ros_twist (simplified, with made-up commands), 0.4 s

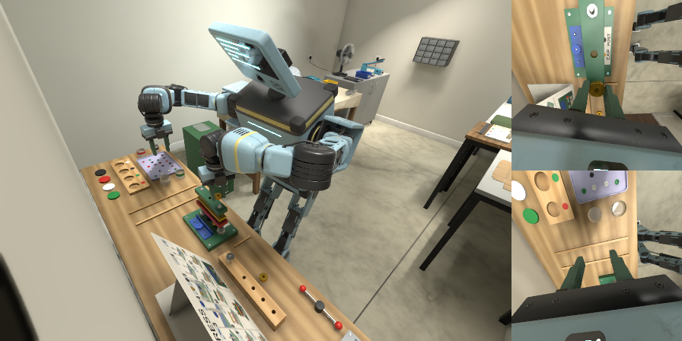R 414 -342 221, -1 -1 -100, -99 11 1, 46. L 410 28 200, 0 1 -100, -93 36 0, 27. Base. Camera 804 539 761, -62 -54 -58, -68 73 5

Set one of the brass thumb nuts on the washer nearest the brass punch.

right_twist: {linear: {x: 0.000, y: 0.000, z: 0.000}, angular: {x: 0.00, y: 0.00, z: 0.00}}
right_gripper: {position: 0.046}
left_twist: {linear: {x: 0.009, y: 0.023, z: -0.041}, angular: {x: 0.00, y: 0.00, z: 0.00}}
left_gripper: {position: 0.021}
cmd_vel: {linear: {x: 0.000, y: 0.000}, angular: {z: 0.000}}
